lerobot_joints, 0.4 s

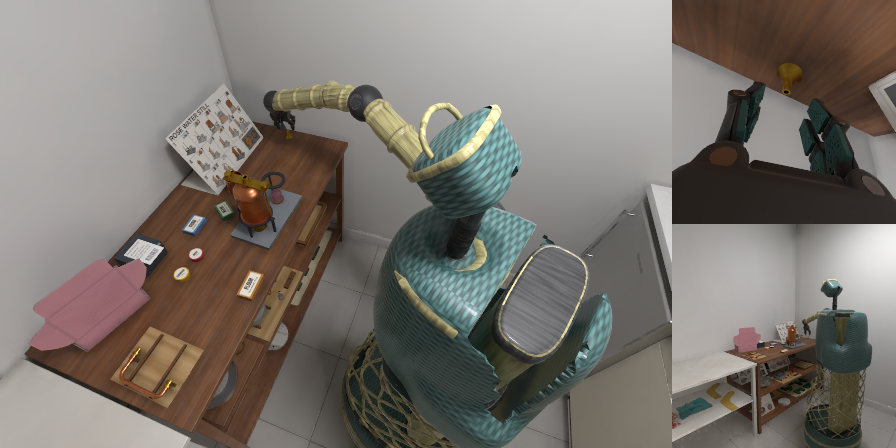R joints 105 17 26 44 -67 -55 79, 1085 -437 86, 30 -45 -84, 83 55 0, 57. Torso joints 594. Base. Camera -34 477 1091, 41 -47 -78, -76 -65 -1
{"j1.pos": 105.5, "j2.pos": 16.6, "j3.pos": 25.7, "j4.pos": 44.0, "j5.pos": -67.1, "j6.pos": -55.3, "j7.pos": 79.1, "grip.pos": 51, "t1.pos": 594.0, "forward.pos": 0.0, "left.pos": 0.0, "turn_left.pos": 0.0}

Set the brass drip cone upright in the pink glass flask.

{"j1.pos": 103.7, "j2.pos": 15.9, "j3.pos": 24.5, "j4.pos": 43.9, "j5.pos": -67.1, "j6.pos": -53.9, "j7.pos": 80.5, "grip.pos": 51, "t1.pos": 594.0, "forward.pos": 0.0, "left.pos": 0.0, "turn_left.pos": 0.0}
